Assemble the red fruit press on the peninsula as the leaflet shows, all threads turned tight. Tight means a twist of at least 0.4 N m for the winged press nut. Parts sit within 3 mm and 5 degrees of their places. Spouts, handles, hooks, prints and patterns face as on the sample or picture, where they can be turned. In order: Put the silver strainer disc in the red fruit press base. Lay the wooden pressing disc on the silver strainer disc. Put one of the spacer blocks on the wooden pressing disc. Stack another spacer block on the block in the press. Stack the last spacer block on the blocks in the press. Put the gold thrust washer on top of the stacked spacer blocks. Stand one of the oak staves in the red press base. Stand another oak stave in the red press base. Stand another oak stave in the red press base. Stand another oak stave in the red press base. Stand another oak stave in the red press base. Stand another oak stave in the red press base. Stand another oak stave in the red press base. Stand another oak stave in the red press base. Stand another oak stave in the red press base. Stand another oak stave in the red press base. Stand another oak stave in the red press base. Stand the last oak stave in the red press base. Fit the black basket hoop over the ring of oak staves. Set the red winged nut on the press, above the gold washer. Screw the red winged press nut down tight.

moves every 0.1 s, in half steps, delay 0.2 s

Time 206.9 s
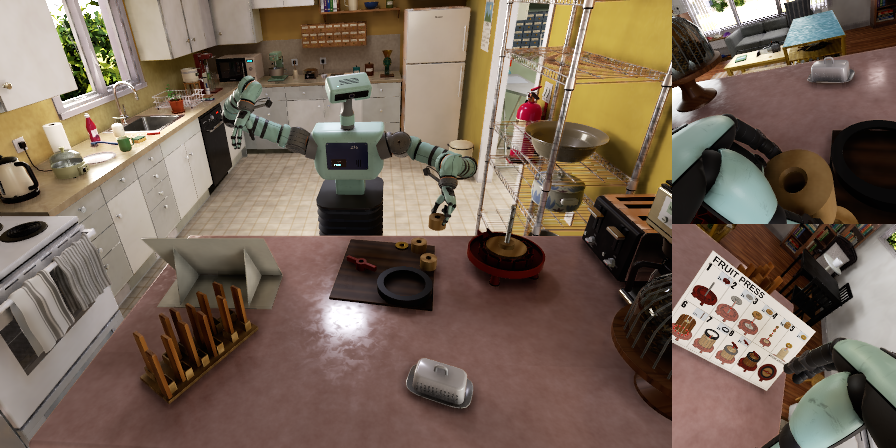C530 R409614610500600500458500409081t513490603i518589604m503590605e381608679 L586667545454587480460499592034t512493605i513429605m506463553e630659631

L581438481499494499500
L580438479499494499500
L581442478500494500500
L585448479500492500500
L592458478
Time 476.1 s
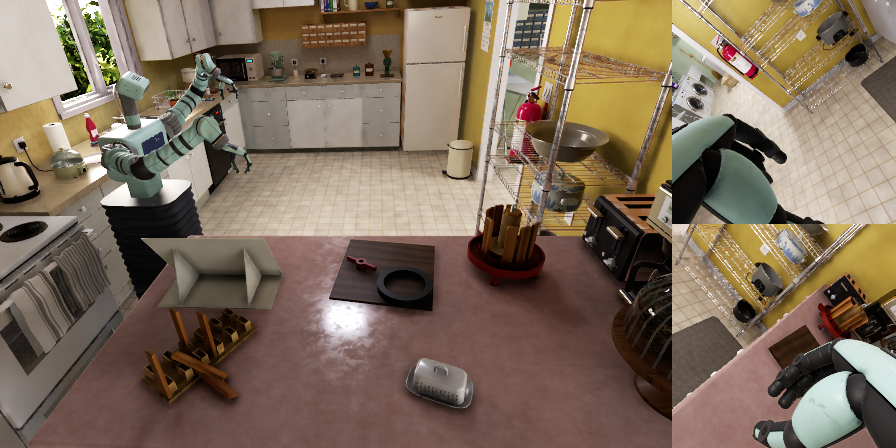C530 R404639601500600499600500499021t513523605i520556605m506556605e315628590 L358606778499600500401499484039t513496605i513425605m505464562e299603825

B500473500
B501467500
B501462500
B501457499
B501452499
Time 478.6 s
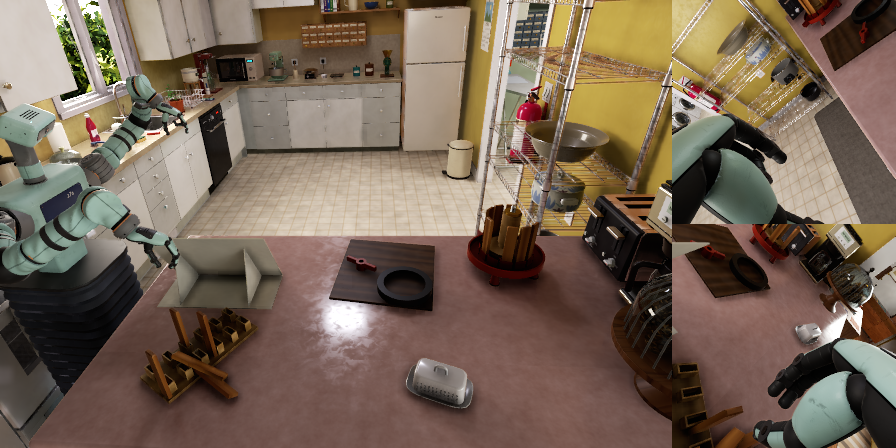C530 R385639444501600500600499498021t513523605i520556605m506556605e296628435 L340605621500600500401500484039t513496605i513425605m505464562e282603669

B501460500
B501466500
B500472500
B500477500
B501483500
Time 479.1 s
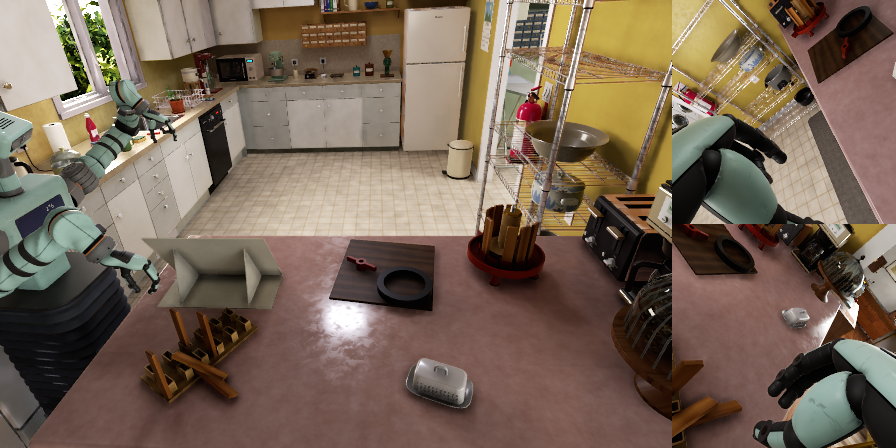C530 R383639423501600500600499498021t513523605i520556605m506556605e294627414 L337605600500600500401500484039t513496605i513425605m505464562e280603648

B501490500
B500496500
hold
hold
hold
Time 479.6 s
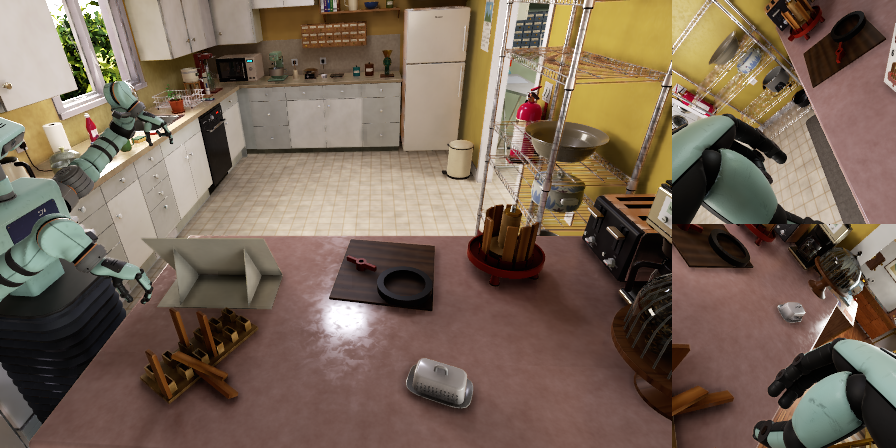C530 R382639418501600500600499498021t513523605i520556605m506556605e293627409 L337605595500600500401500484039t513496605i513425605m505464562e279603643

hold
hold
hold
hold
hold
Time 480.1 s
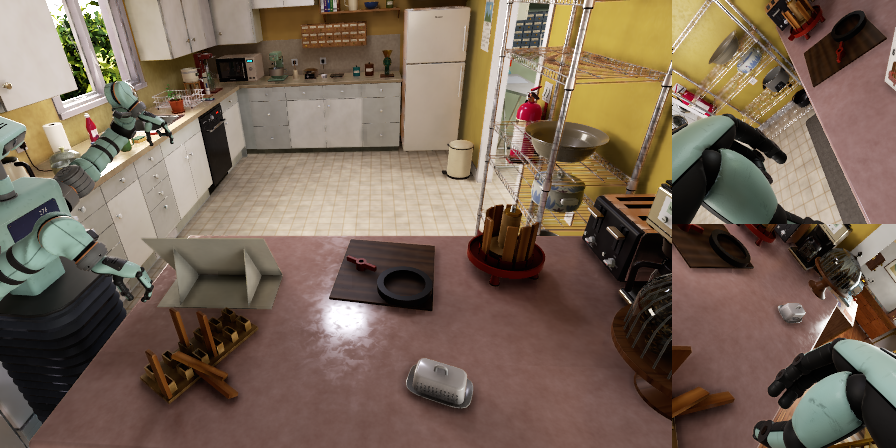C530 R382639418501600500600499498021t513523605i520556605m506556605e293628409 L337605596500600500401500484039t513496605i513425605m505464562e279603643

hold
B502497501
B507487504
B514473508
B519464511
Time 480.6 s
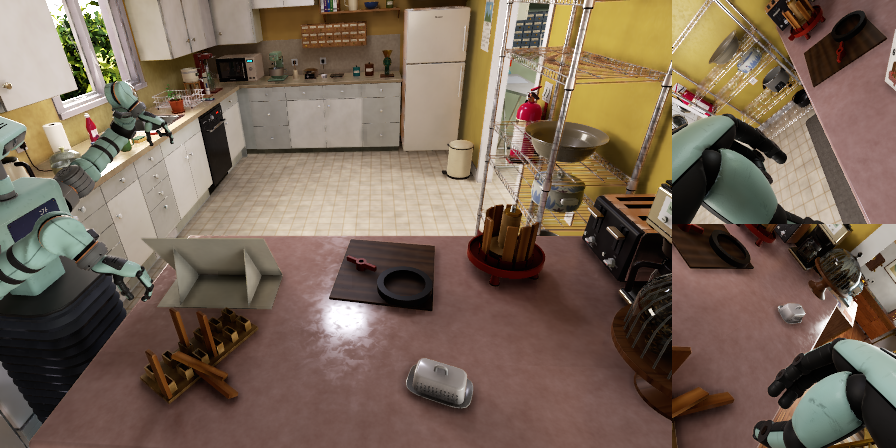C530 R383637419501600499600499499021t513523605i520556605m506556605e295628406 L337605596500600499401500483039t513496605i513425605m505464562e280603641

B520462512
B516468510
B509481505
hold
hold
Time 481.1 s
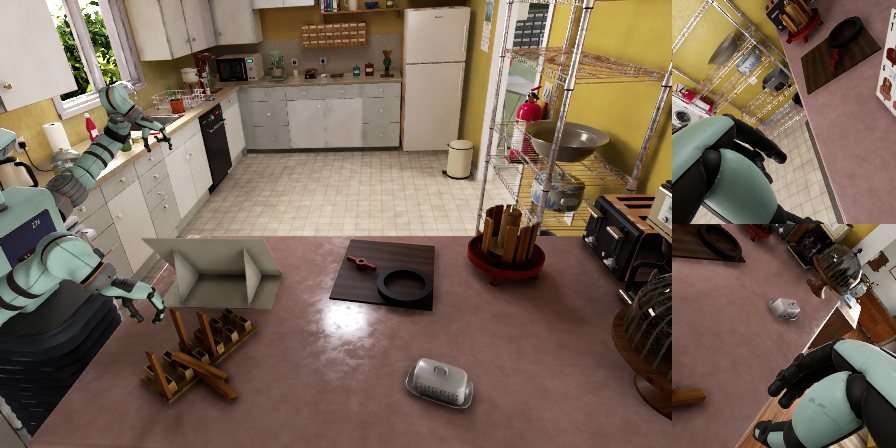C530 R395641400500600501600500502021t513523605i520556605m506556605e305628391 L343605575499600501402499480039t513496605i513425605m505464562e282603625

hold
hold
hold
hold
hold
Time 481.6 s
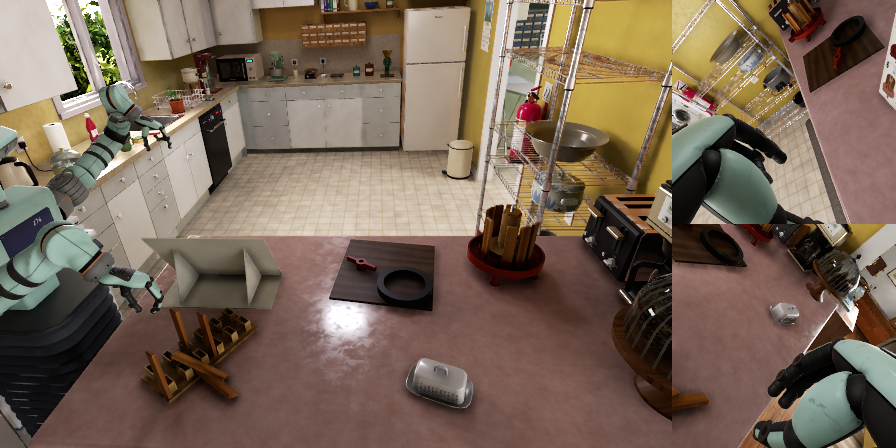C530 R393638406501600499600499502021t513523605i520556605m506556605e305628391 L341605582500600500402500480039t513496605i513425605m505464562e282603625

hold
hold
hold
R500510517500490500500
R506528527500480500500
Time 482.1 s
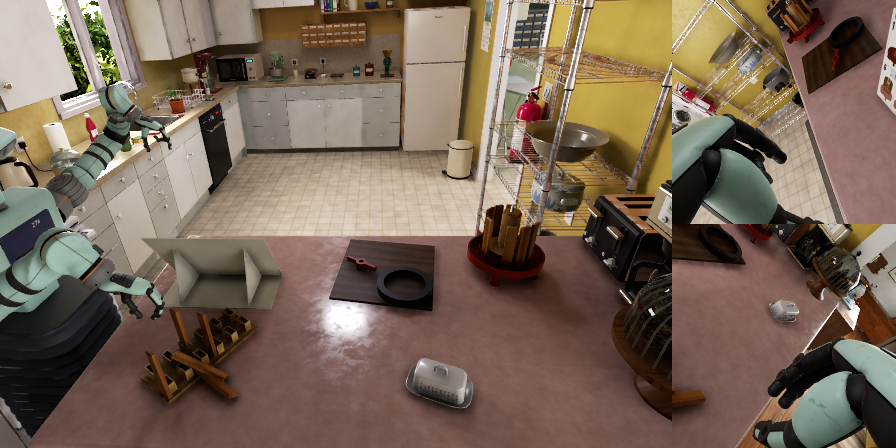C530 R393638404501600499600499502021t513523605i520556605m506556605e305627391 L341605580500600500402500480039t513496605i513425605m505464562e282603625

R512538538500472500500
R510544548501466501500
R509546555500464500500
R506546558500464500500
R506544558500464500500
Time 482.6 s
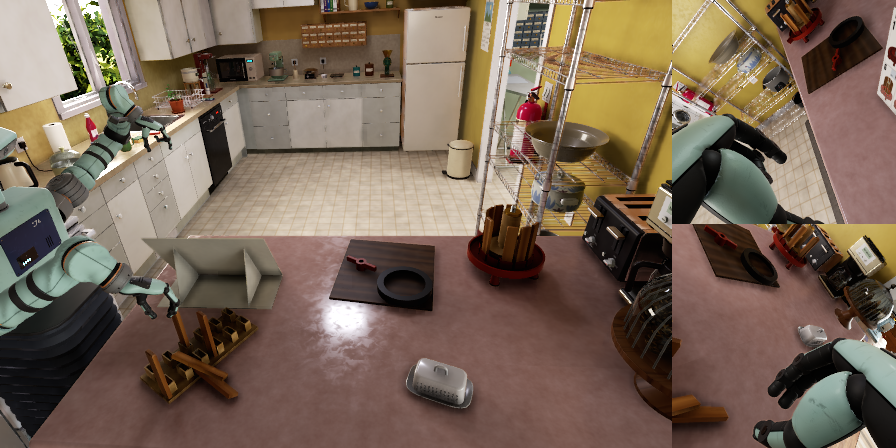C530 R396650416500600500596500529021t513523605i520556605m506556605e308635394 L341605580500600500402500480039t513496605i513425605m505464562e282603625

R509546555503464500500
R511546555503464500500
R511542558500464500500
R511536561500464500500
R510530562500466500500
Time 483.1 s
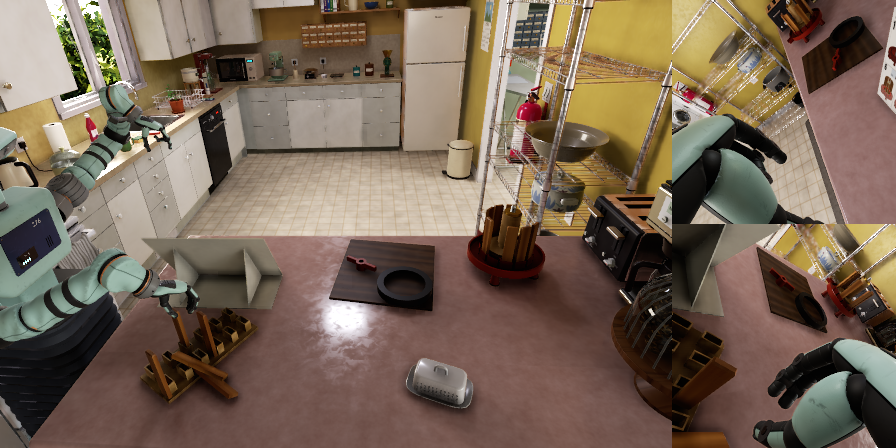C530 R399663432500600500580500560021t513523605i520556605m506556605e314642403 L341605580500600500402500480039t513496605i513425605m505464562e282603625

R509520555500470500500
R505512543500478500500
R499506523500488500500
hold
hold
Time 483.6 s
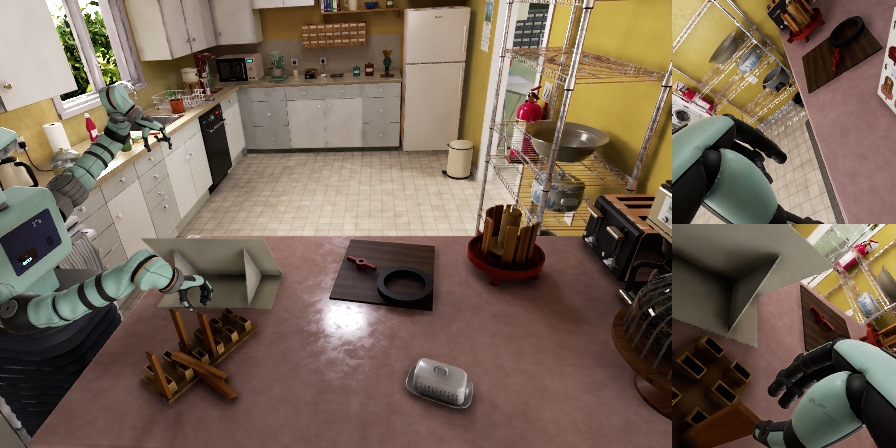C530 R401669445500600500563500578021t513523605i520556605m506556605e319643414 L341605580500600500402500480039t513496605i513425605m505464562e282603625

R497496497
hold
R497500500
R497510500
R494522500
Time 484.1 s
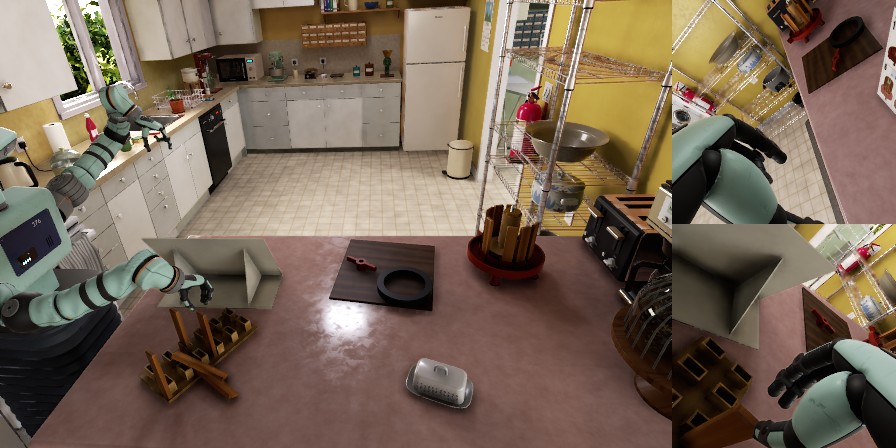C530 R402669445500600500563500578021t513523605i520556605m506556605e319643414 L341605580500600500402500480039t513496605i513425605m505464562e282603625

R494530500500500497500
R496534498
R496530498
R497524497
R497512497
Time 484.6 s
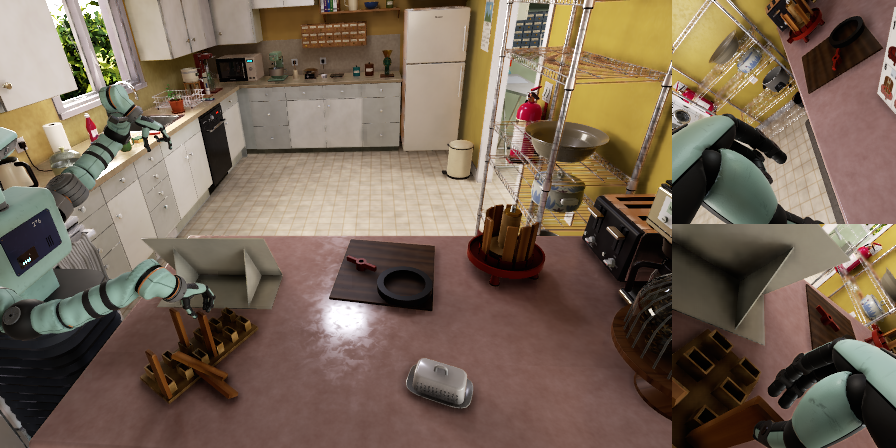C530 R401677446501600500563499578021t513523605i520556605m506556605e318648413 L341605580500600500402500480039t513496605i513425605m505464562e282603625

R497502500
hold
hold
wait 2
R497494497
R496492496
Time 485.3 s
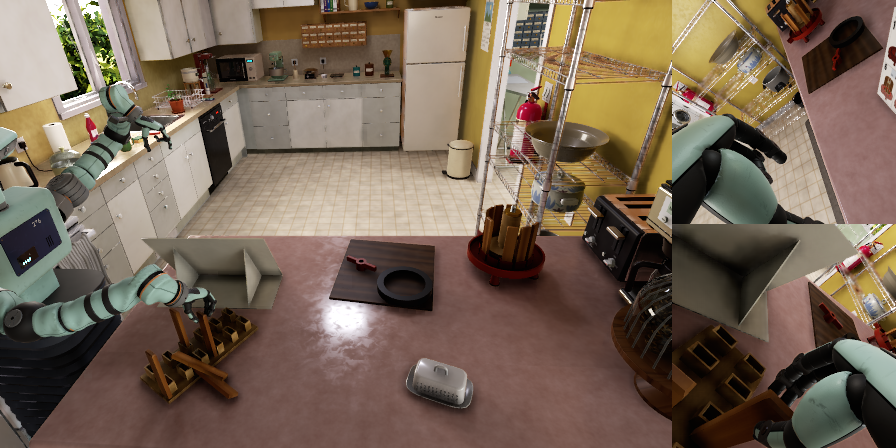C530 R401679446501600500563499578021t513523605i520556605m506556605e318649413 L341605580500600500402500480039t513496605i513425605m505464562e282603625

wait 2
Ri500501500
Rt500505500i500496500m500496500
hold
Rt500505500m500495500
Rt500505500i500496500m500495500
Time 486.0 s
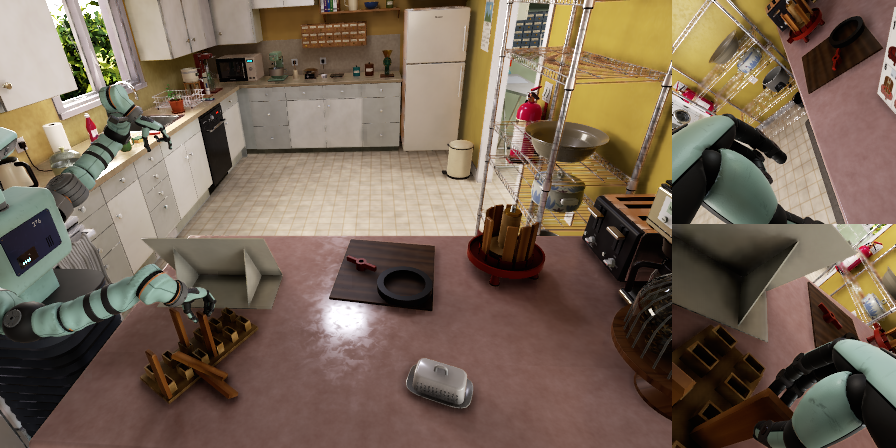C530 R401679445501600500563499578018t513525605i520555605m506554605e318649413 L341605580500600500402500480039t513496605i513425605m505464562e282603625

Ri500496500m500495500
Ri500496500m500497500
Rt500504498i499499499
Rt501512496i499497499m499496498
Rt501518493i499495498m499493496
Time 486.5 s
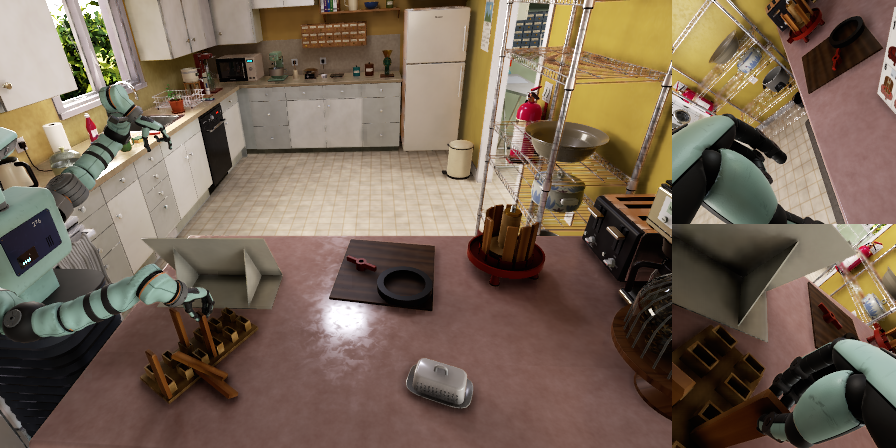C530 R401679445501600500563499578008t513529605i520550605m506549605e318649413 L341605580500600500402500480039t513496605i513425605m505464562e282603625

Ri499493498
Ri499492497m500492496
Rt501516494i498491497m500491496
hold
Rm499491496
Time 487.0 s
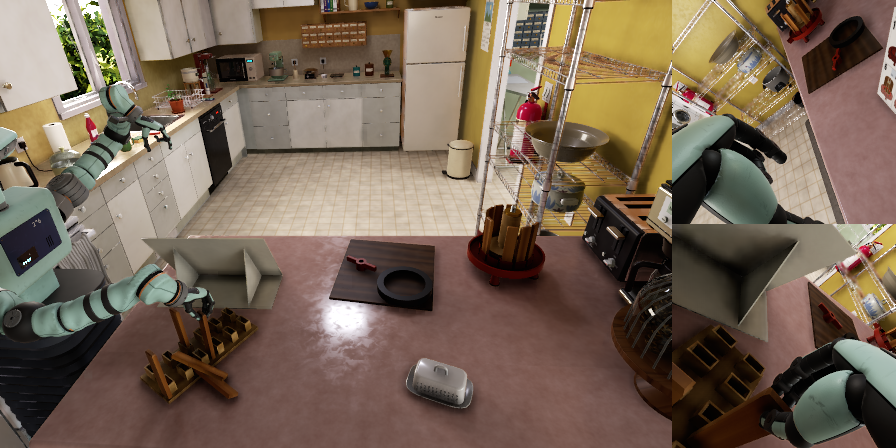C530 R401679445501600500563499578006t513531604i520550605m506549605e318649413 L341605580500600500402500480039t513496605i513425605m505464562e282603625

hold
R499494499
R499490499
R496486498
R496480498
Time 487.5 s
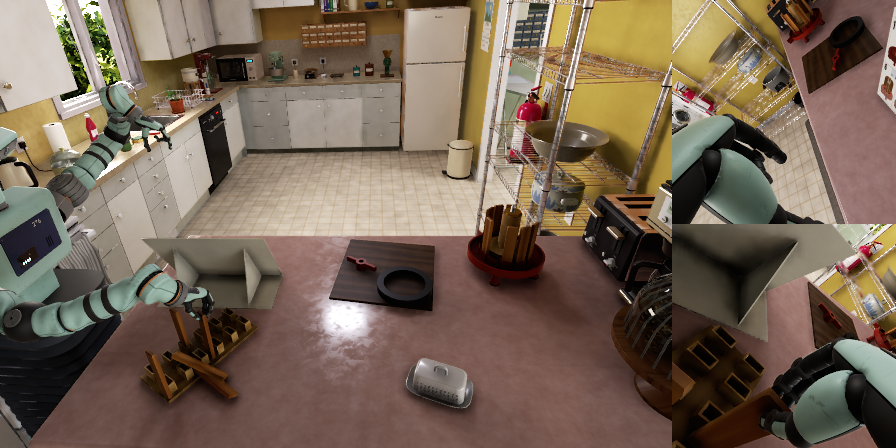C530 R401678445501600500563499578006t513531604i519550605m506549605e318648413 L341605580500600500402500480039t513496605i513425605m505464562e282603625

R497478500
R497480500
R496484498
hold
hold
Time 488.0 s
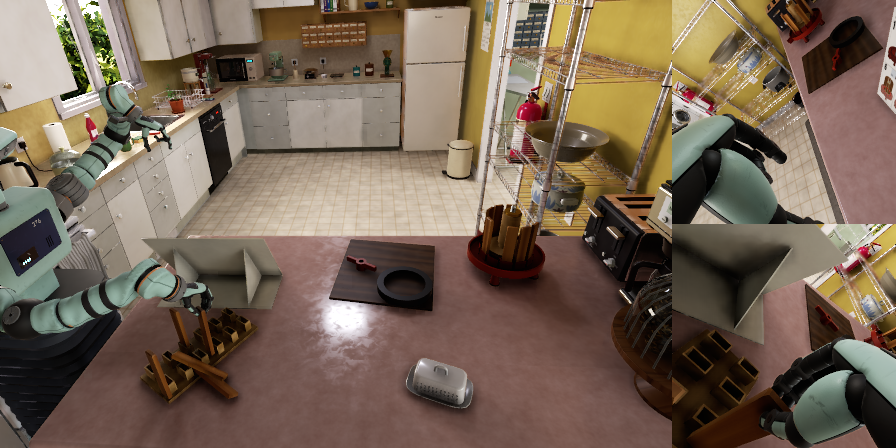C530 R401674445501600500563499578006t513531604i519550605m506549605e318646413 L341605580500600500402500480039t513496605i513425605m505464562e282603625

R497494500
R497476500
R494456494500504500500
R486438477500512500500
R476426457500522500500
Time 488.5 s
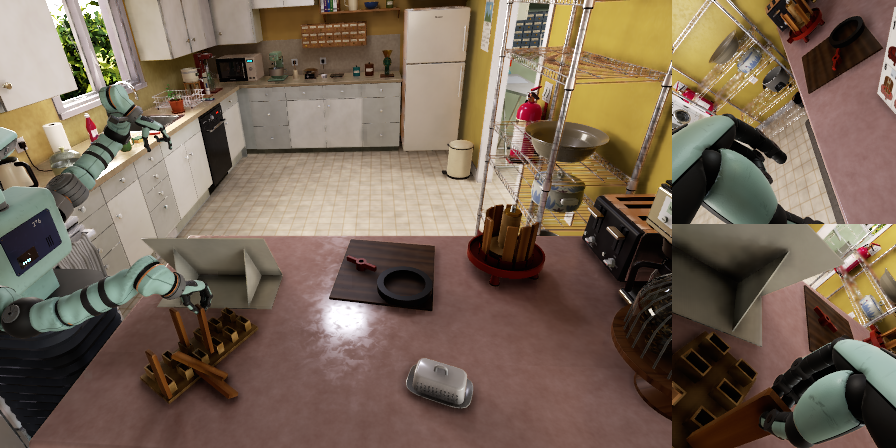C530 R401671445501600500563499577006t513531604i519550605m506549605e319644413 L341605580500600500402500480039t513496605i513425605m505464562e282603625

R469422441500530500500t500515494i499493497m499492496
R465422431500534500500
R463424430500534500500
R463424430501534501500
R465424431501534501500t501516494i499492498m499491496
